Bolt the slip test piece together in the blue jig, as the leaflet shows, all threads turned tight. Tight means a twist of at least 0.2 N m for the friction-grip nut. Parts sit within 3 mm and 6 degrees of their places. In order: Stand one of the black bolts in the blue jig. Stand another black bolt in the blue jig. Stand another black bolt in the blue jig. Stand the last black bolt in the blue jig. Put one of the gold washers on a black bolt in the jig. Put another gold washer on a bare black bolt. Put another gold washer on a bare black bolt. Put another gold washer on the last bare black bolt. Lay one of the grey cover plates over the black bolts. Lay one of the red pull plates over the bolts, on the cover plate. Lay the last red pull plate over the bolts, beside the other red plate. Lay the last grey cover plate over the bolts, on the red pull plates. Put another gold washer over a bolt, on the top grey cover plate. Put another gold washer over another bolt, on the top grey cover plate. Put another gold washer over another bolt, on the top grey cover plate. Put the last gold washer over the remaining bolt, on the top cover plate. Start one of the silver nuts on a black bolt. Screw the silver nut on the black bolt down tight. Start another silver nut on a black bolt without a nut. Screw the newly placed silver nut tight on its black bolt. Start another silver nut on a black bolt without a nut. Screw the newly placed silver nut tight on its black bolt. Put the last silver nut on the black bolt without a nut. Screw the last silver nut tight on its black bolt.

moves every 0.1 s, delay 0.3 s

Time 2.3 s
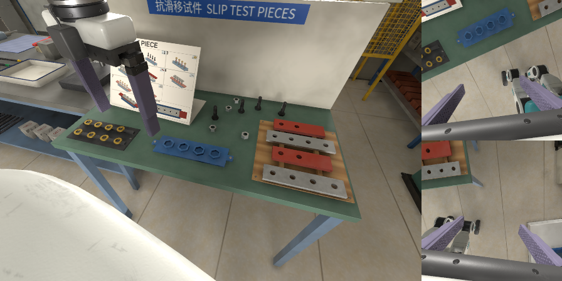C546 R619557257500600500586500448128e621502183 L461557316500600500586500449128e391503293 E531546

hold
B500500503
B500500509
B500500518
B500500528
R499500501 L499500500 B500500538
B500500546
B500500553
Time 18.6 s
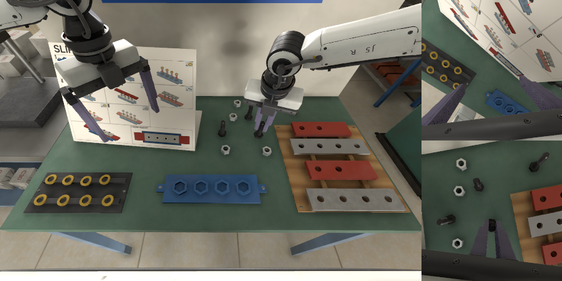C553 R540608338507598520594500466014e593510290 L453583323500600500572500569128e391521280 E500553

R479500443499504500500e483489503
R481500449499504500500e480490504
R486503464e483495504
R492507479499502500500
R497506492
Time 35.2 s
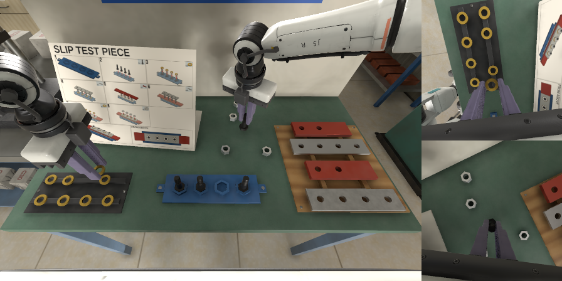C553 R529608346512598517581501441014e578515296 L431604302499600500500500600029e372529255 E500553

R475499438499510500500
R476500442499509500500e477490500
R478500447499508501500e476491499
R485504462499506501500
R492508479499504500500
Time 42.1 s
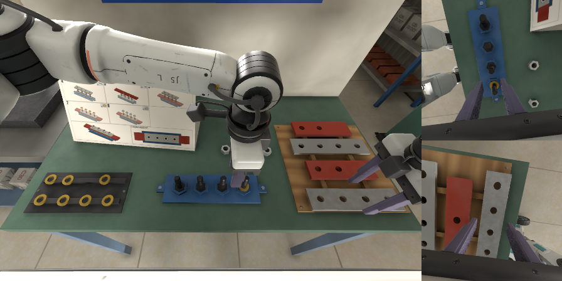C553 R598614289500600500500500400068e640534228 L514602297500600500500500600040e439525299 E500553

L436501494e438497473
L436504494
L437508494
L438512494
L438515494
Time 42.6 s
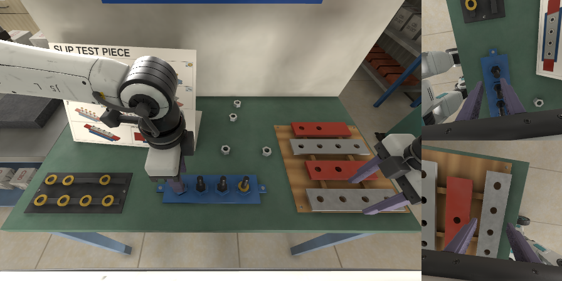C553 R598614289500600500500500400068e640534228 L483603294501600500500500600040e405524290 E500553

L438516494
L439515494e463508443
L439515495
L442515495
L453512495
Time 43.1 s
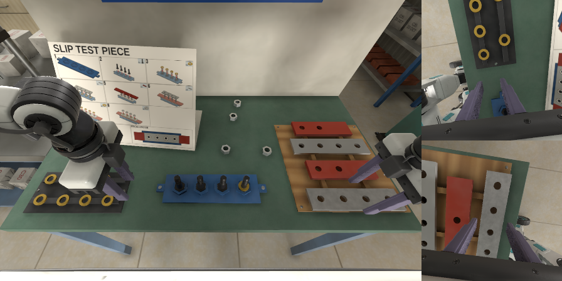C553 R598613289500600500500500400068e640534227 L450608291501600500500500600040e377529264 E500553

L466508497
L482504499
hold
L500500501
hold
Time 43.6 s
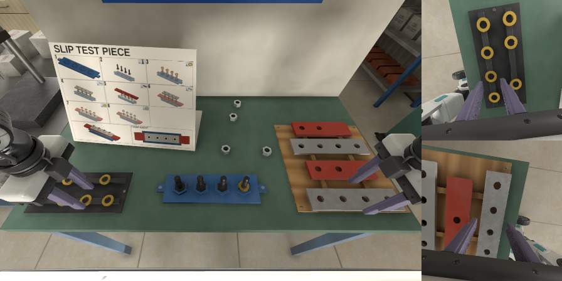C553 R598614289500600500500500400068e640534228 L421615288501600500500500600040e366533237 E500553

L500501500
L500506500
L500512501
L500514502
L500513500500500500460
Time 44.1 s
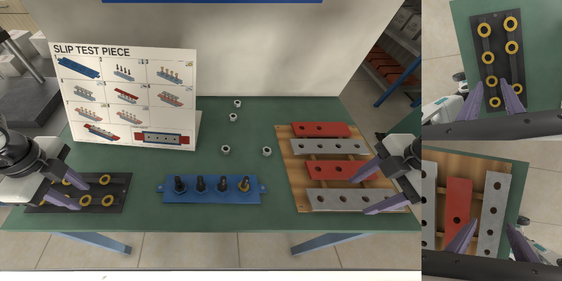C553 R598614289500600500500500400068e640534228 L418616288500600500500500600040e366533236 E500553

L500508500
hold
hold
hold
hold
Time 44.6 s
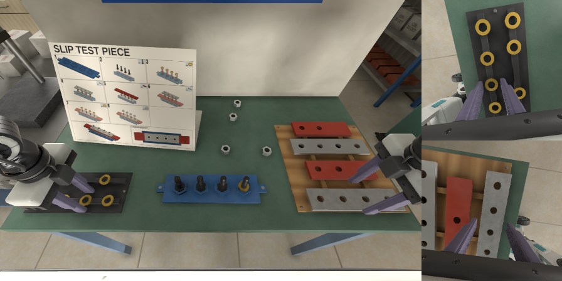C553 R598614289500600500500500400068e640534228 L418622288500600500500500600040e366534238 E500553

L500499500
L500493500
L501486500
L508485501
L517488502
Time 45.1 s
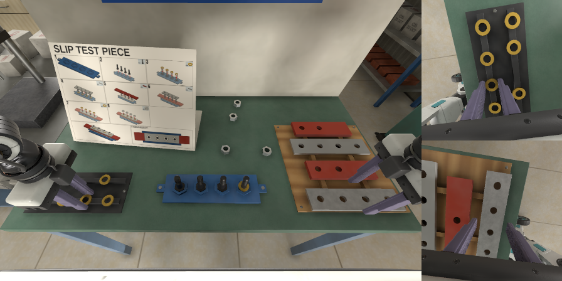C553 R598614289500600500500500400068e640534228 L418622288500600500500500600029e366534238 E500553

L532488504
L545487505e514491543
L554485505e521488553
L557484506e529487556
L558485506
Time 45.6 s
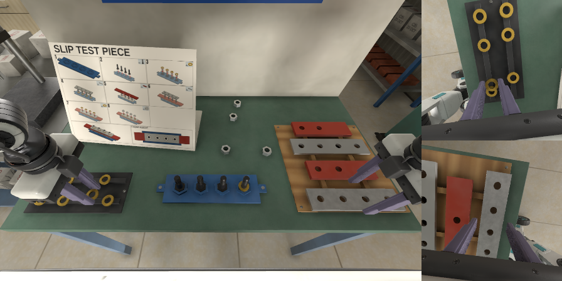C553 R598614289500600500500500400068e640534228 L428614290500600500500500600029e368533244 E500553

L558485506
L559485506
L559486506e548490542
L559490506e552491537
L560495506e554495532
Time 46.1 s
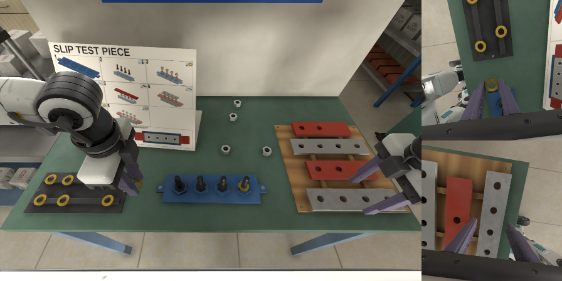C553 R598614289500600500500500400068e640534228 L459606293499600500500500600029e385527274 E500553

L560499506e556499527
L559500506
L555500506
L548501505
L533505504
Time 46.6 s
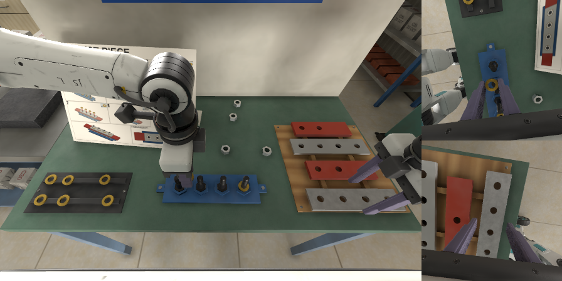C553 R598614289500600500500500400068e640534228 L491603296499600499500501600029e414524294 E500553

L518508503
L507506502
hold
L500501500
hold
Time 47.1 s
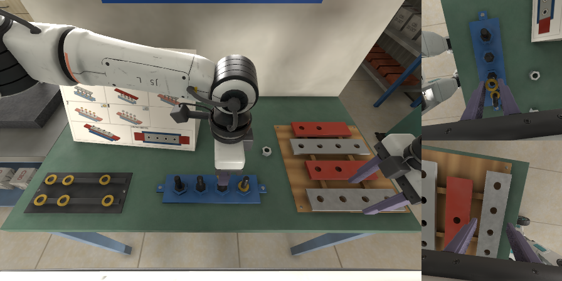C553 R598614289500600500500500400068e640534228 L510605298500600500500500600029e436526299 E500553

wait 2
L500505500
L500510500
L500513500
L500515500
L500520500
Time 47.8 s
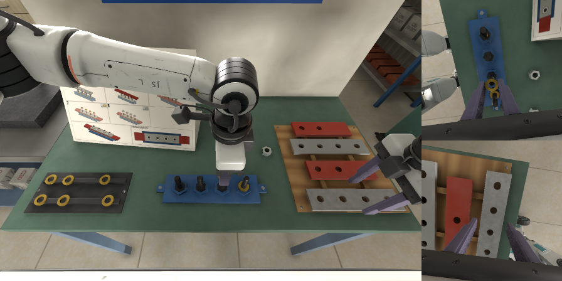C553 R598614289500600500500500400068e640534228 L510606298500600500500500600029e436527299 E500553

L500524500
L500523500
L500520500500500500511
L500512500
hold
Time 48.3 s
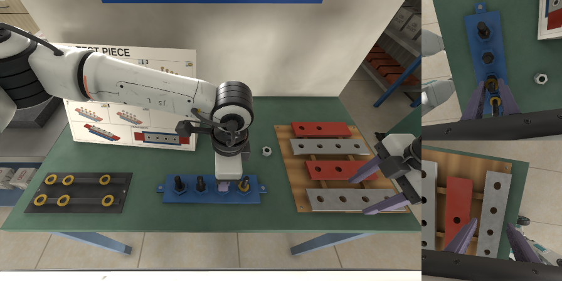C553 R598614289500600500500500400068e640534228 L510616298500600500500500600029e437532299 E500553

hold
hold
hold
hold
hold
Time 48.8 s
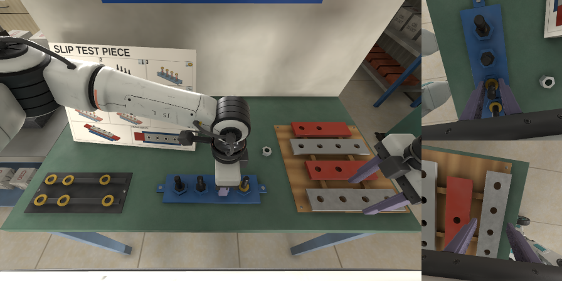C553 R598614289500600500500500400068e640534228 L510621298500600500500500600040e438535299 E500553

L500490500
L500479500
L499467500
L496460500
L485467501
L470480502500500500500
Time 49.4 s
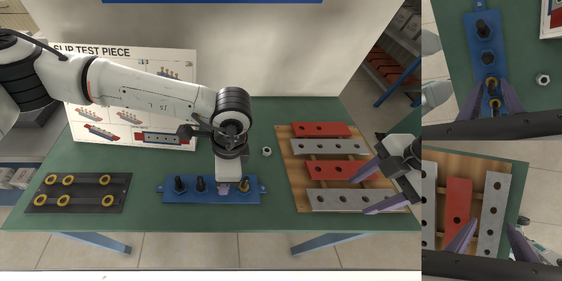C553 R598614289500600500500500400068e640534228 L510615298500600500500500600040e437533299 E500553

L453491503e453490490
L441497504
L435501504
L433503504
L434508504
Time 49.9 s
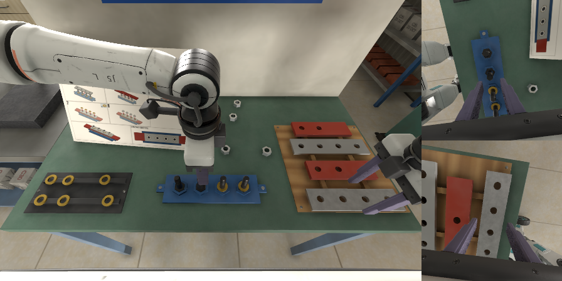C553 R598614289500600500500500400068e640534228 L498603299500600500500500600040e423524297 E500553

L435513504
L436517504e453507459
L437518504
L438517504
L439517504
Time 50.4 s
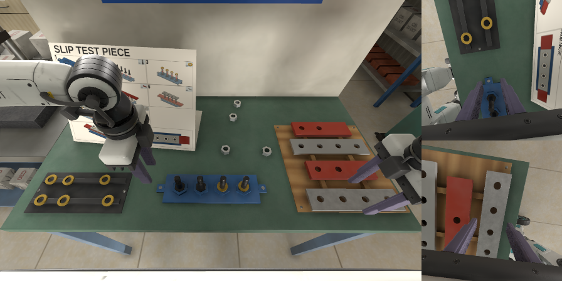C553 R598614289500600500500500400068e640534228 L459607301501600500500500600040e390527280 E500553

L450514503
L465510502
L482505502
hold
hold
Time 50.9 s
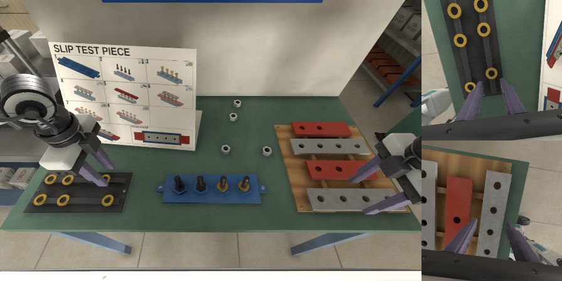C553 R598613289500600500500500400068e640534227 L428615303501600500500500600040e373531257 E500553

L500500500
L500501500
L500506501
L500512501
L499515500
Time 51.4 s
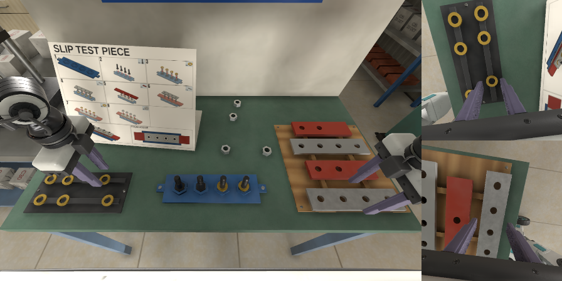C553 R598614289500600500500500400068e640534228 L425616303500600500500500600040e371532254 E500553

L500513500500500500460
L500507500
L500502500
hold
hold
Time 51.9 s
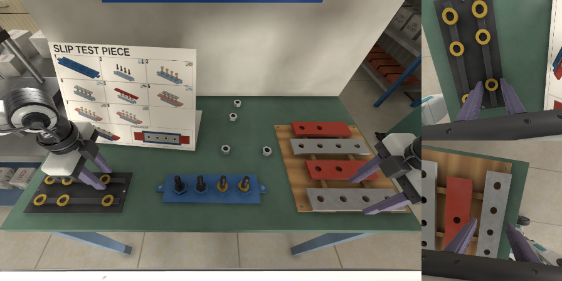C553 R598613289500600500500500400068e640534228 L425622303500600500500500600040e372534255 E500553

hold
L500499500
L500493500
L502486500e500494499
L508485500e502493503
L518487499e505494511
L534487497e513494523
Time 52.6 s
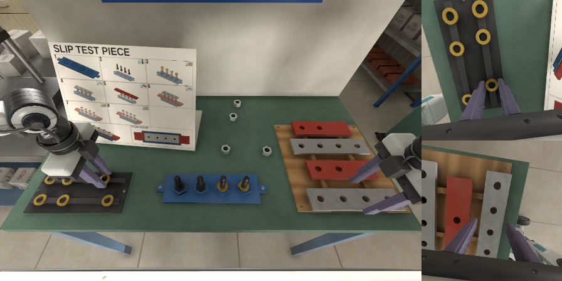C553 R598614289500600500500500400068e640534228 L425622303500600500500500600029e372533255 E500553

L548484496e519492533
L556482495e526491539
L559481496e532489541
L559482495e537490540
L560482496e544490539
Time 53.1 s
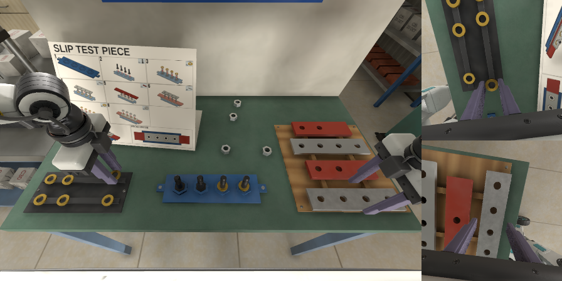C553 R598614289500600500500500400068e640534228 L439613302499600500500500600029e377530264 E500553

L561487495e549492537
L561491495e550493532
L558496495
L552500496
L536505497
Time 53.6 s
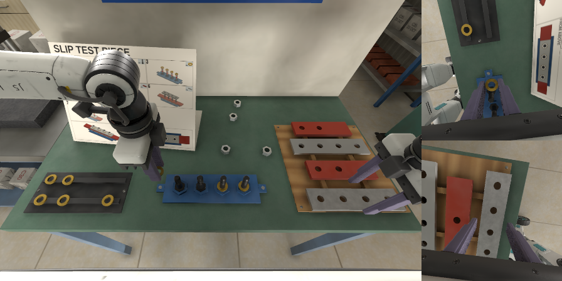C553 R598614289500600500500500400068e640534228 L471604300499600500500500600029e399524286 E500553

L520508499
L508506500
hold
hold
hold
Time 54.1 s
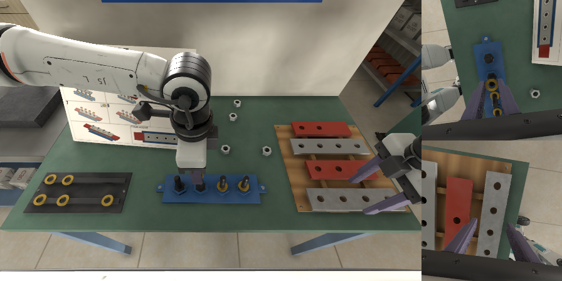C553 R598614289500600500500500400068e640534228 L495604298499600500500500600029e421525296 E500553

hold
L499505500
L499510500
L499514500
L500516500
L500520500
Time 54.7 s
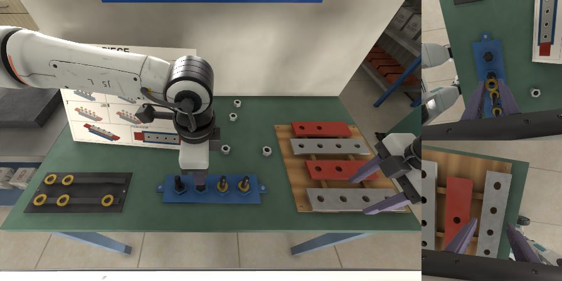C553 R598614289500600500500500400068e640534228 L495605298500600500500500600029e421525296 E500553

L500523500
L500524500
L500520500501500500511
L500512500
hold
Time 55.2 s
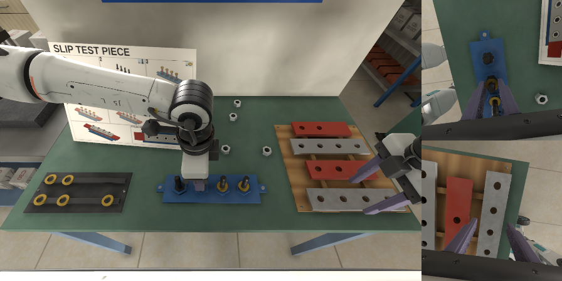C553 R598614289500600500500500400068e640534228 L495615298500600500500500600029e422531297 E500553

hold
hold
hold
R500507500 L500490500
R500515500 L500479500
R500517500 L500468500
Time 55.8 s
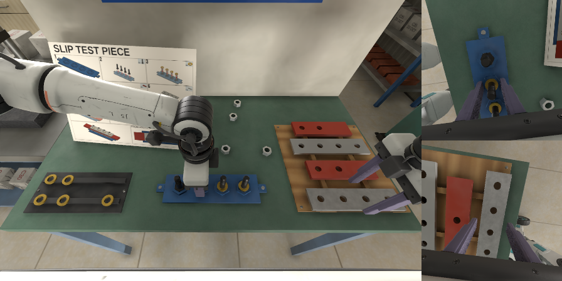C553 R598614289500600500500500400068e640534228 L495621298500600501500499600040e422534297 E500553

R500515501500500500460 L497462499
R500509500500500500460 L487467498
R500503500500500500460 L475478496499500500500e474485490
L460490493
R499499500500500500460 L448498492
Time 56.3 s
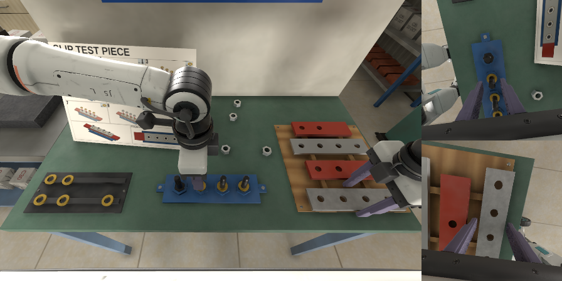C553 R598621289500600500500500400068e640534230 L494606298500600501500499600040e420527296 E500553

R499499500500500500490 L442506491
R499499500500500500490 L441511491
R500499500500500500490 L441516490
L442519490e455508454
L443520490
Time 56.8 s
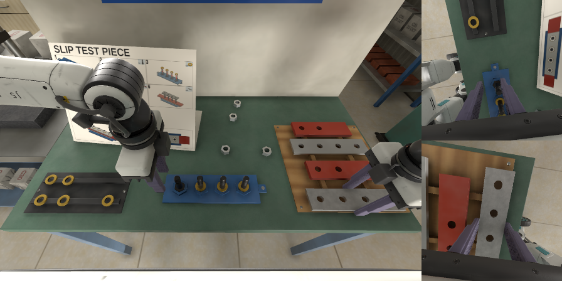C553 R598621289500600500500500400058e640534230 L472604295501600500500500600040e398525285 E500553

L447518492
L457515493
L469511495
L484505498
L495502499
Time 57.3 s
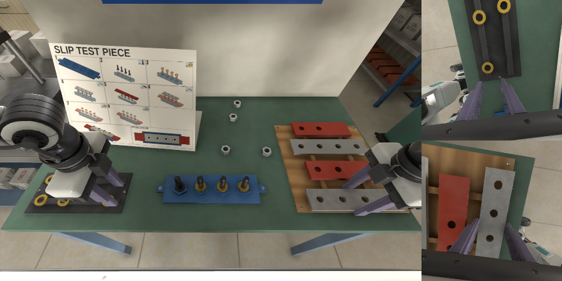C553 R598622289500600500500500400058e640534230 L439614289501600500500500600040e374531259 E500553

hold
L500500500
hold
hold
hold
